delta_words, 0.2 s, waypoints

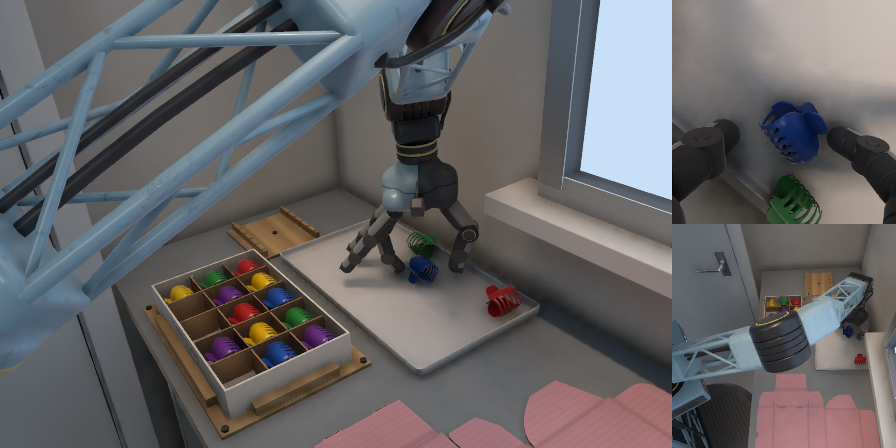R 105 491 808, 6 100 -2, -98 6 21, 69, tips 0 -47 176, 30 124 157, 0 45 178, -30 123 159. Base. Camera 527, -4 46 89, 100 8 0

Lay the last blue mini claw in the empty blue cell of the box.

R left 1 up 10 away 1 open 1t500500500i500500500m500500500r500502498 B500500500
